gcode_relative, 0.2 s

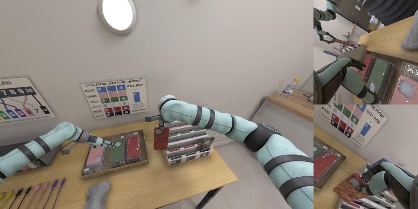R 475 27 273, -11 4 -99, 99 11 -11, 6, tips 13 28 105, 20 47 105, 6 47 105. L 427 356 133, 26 -3 -96, -7 100 -5, 81, tips 12 11 103, 18 -89 104, 3 -90 105. Base. Head 6 32. Camera 108 12 675, 82 9 -57, 11 -99 0

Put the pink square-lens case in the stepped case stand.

T1 G91 G1 X-2.5 Y-23.5 Z6.6 A-2.6 B-6.3 C5.5 S0.0
T2 G91 G1 X2.5 Y27.3 Z-15.6 A-0.7 B5.9 C5.7 S80.6
